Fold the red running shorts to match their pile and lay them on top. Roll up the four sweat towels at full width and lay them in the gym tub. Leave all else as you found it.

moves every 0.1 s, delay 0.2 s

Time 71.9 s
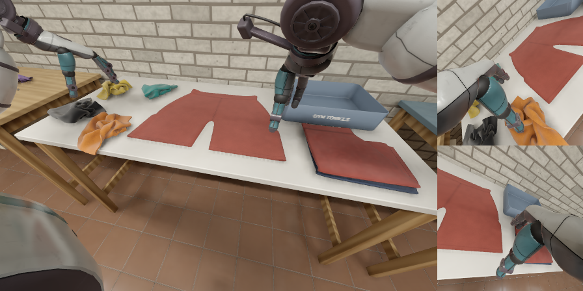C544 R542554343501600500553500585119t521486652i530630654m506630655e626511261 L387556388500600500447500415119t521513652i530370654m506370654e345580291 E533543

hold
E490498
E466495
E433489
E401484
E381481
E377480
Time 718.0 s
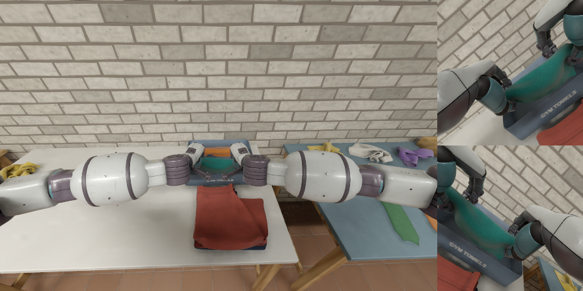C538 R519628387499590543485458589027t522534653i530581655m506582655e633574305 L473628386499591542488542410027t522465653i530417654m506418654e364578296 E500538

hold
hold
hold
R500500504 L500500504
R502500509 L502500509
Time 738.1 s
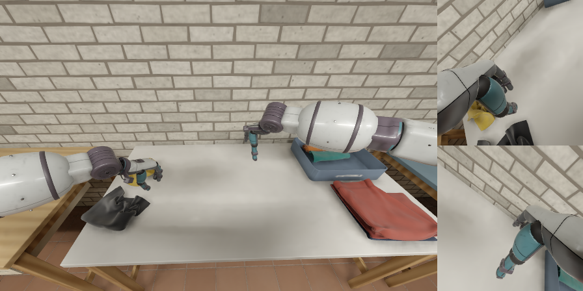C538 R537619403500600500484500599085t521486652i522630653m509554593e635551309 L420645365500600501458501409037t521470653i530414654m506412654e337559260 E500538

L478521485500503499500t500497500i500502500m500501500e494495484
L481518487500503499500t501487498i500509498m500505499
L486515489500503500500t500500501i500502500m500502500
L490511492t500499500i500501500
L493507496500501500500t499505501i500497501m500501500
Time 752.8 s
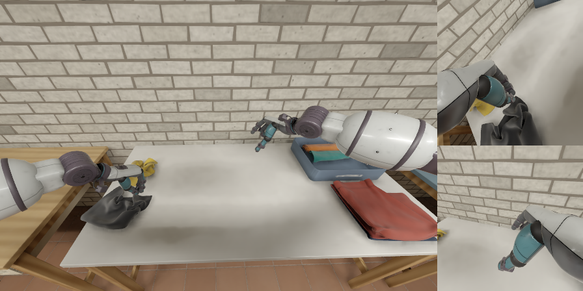C538 R541604400448585508496489599066t522499653i521616655m509554593e653556288 L409642354500600497452497412000t521448653i530432655m506436655e332554245 E500538

L497505511500495500500t500500499i500501499m500499499
L497507514501493500500t500501500i500502500
L497508514501492500500t500506500i500498500m500494500
L497508514501492500500t500504500i500501500m500497500
L496509514501492500500t501506500i500497500m500495501
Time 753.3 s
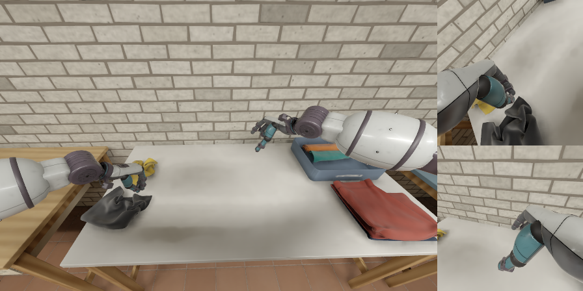C538 R541604400448585508496489599066t522499653i521616655m509554593e653556287 L408645360500600497461498408000t521449653i530432655m506434654e333556249 E500538

L496510513501492500500t500502500i500499500m500499500
L497512511501491501500t500504500i500495500m500495500
L498513510502490501500t500501500i500498500m500498500
L499514507502489500500t500504500i500495500m500495500
L499516504501489500500t500502500i500498500m500499500
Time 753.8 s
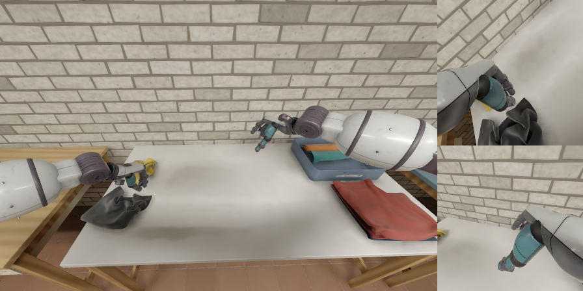C538 R541604400448585508497489599066t522499653i521616655m509554593e653556288 L406650366500600498475498403006t521455653i530429655m506429654e335559253 E500538

L499517502501490501500t500505500i500496500m500496500
L500517500501490501500t500502500i500499500m500499500
L500517499500490500500t500505500i500496500m500496500
L501517498500491500500t500501500i500498500m500499500e504507506
L500517497500493500500t500504500i500495500m500495500e503505505
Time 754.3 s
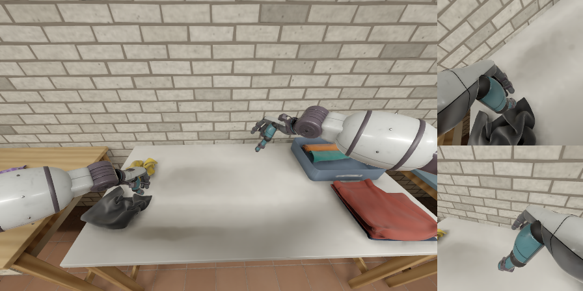C538 R541604400448585508496489599066t522499653i521616655m509554593e653556288 L405659368500600500495500400014t521459653i530425655m506425654e337564256 E500538

L500515496500495500500t501507500i500493500m500493500
L500513495500497501500t501508500i500492500m500492500
L500508495i500495500
hold
Lt500501500
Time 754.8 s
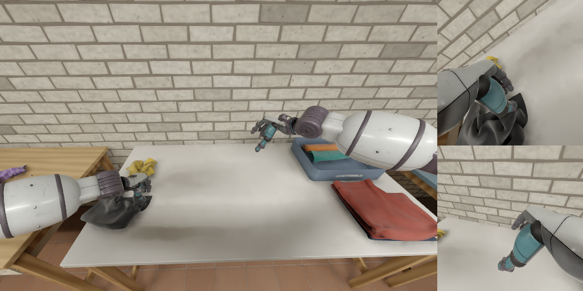C538 R541604400448585508496489599066t522499653i521616655m509554593e653556287 L405667366500600500505500400031t522468653i530416655m506416654e338568258 E500538

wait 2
L500501500
L500503499
L500504498500500499500
L500505499
L499505500
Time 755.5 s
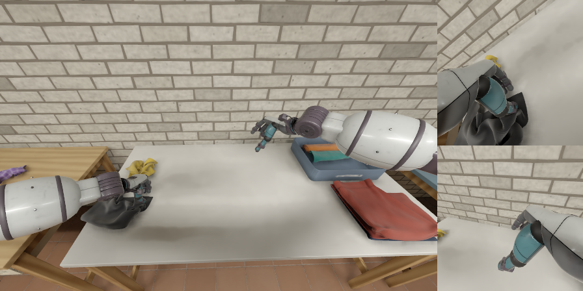C538 R541605400448585508496489599066t522499653i521616655m509554593e653556288 L405668365500600500505500400034t522469653i530415655m506415654e338568258 E500538

L500504500
L500500500
hold
hold
hold
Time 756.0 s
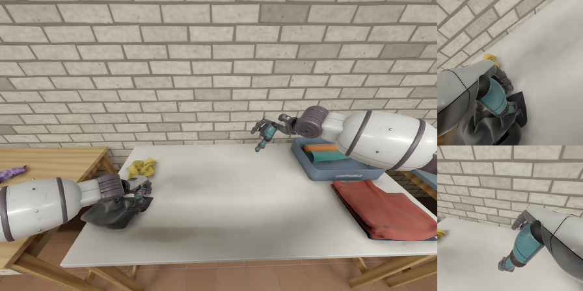C538 R541605400448585508496489599066t522499653i521616655m509554593e653556288 L405669365501600500505500400034t521469653i530415655m506415654e338569258 E500538

hold
Lt500501501
hold
L500501500
L499502500
L499503500
L500503500t500499500i500501500
L500503500
Lt500491498i500505499m500502499
Lt500497500i500502500m500502500
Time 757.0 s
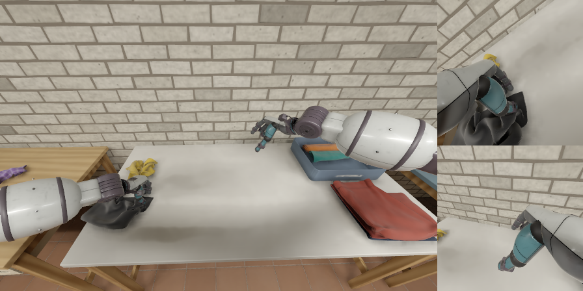C538 R541605400448585508497489599066t522499653i521616655m509554593e652556288 L405669365501600500505500400033t521469654i530416655m506415654e338569258 E500538

Lt500495499i500502500m500501500
Lt501489497i500506498m500503499
L500503500t500501500i500501500m500501500
Lt500500501i500502501m500504501
Lm500503501
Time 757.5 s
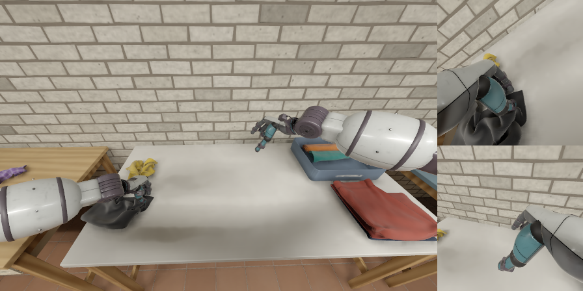C538 R541605400448585508496489599066t522499653i521616655m509554593e653556288 L405670365501600500505500400020t522460652i530421653m506418654e338569258 E500538

L500503500t500501501i500501500m500501500
Lt501487497i500510497m500505498
Lt503476492i499517494m500509497
Lt503471489i499519493m500510496
Li500513495m500508497
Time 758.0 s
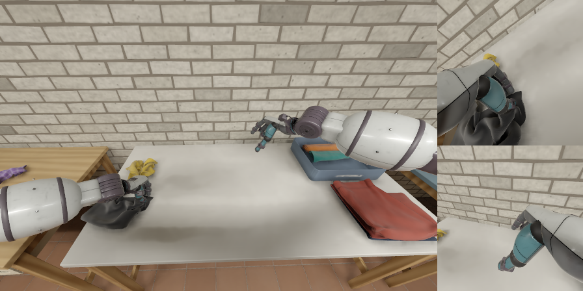C538 R541604400448585508496489599066t522499653i521616655m509554593e652556288 L405670365501600500505500400010t522455651i530426653m506422653e338569258 E500538

L500501500i500512496
L500502500m500504499
L499503500t503485494i499513495m501505499
Li499514495
hold
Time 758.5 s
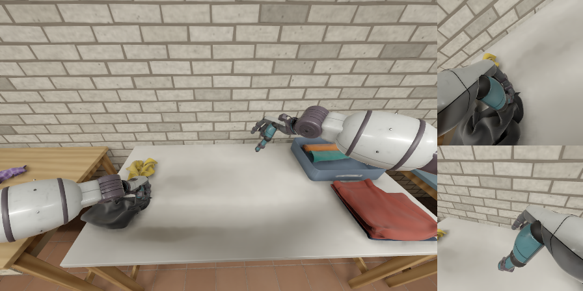C538 R541604400448585508496489599066t522499653i521616655m509554593e653556288 L405671365501600500505500400000t522443648i530432652m506430651e338569258 E500538

Lt503487495i500513495m500504499
L500504500t502488495i500512495
Lt503483493i499516494m500506498
hold
L499503499t503482492i499516493
Lt504481492i500517493m500506498
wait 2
Lt503480491i498518492m501507497
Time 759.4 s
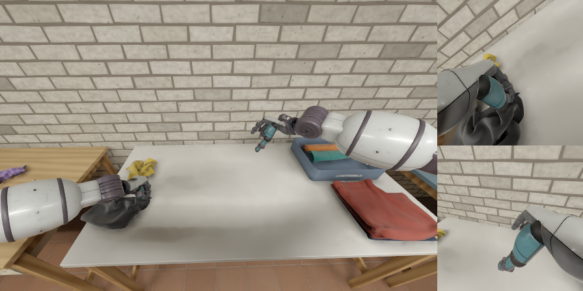C538 R541605400448585508496489599066t522499653i521616655m509554593e653556288 L405670365501600500505500400000t522443649i531432653m506432653e338569258 E500538

L500504500
hold
L500503500
L499501500
L499499499
L500497499
L500495499
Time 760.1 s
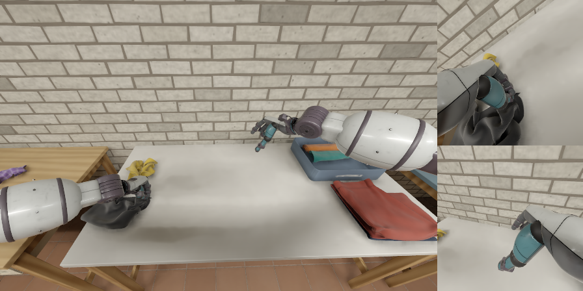C538 R541604400448585508496489599066t522499653i521616655m509554593e653556287 L405670365501600500505500400000t522443649i531432653m506433653e338569257 E500538

L500492499
L500490499
L500489498
L500488498
L500487498
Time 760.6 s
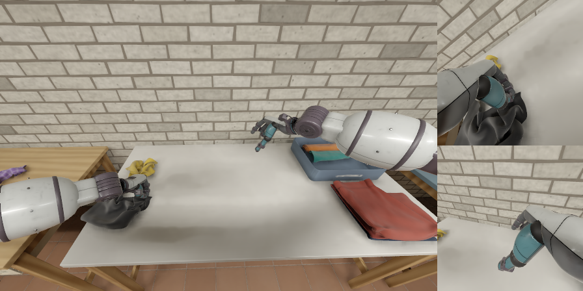C538 R541604400448585508496489599066t522499653i521616655m509554593e653556288 L405666365500600500505500400000t522443649i530432653m506433653e337568256 E500538

L500486498
L500487498
L500491499
hold
hold
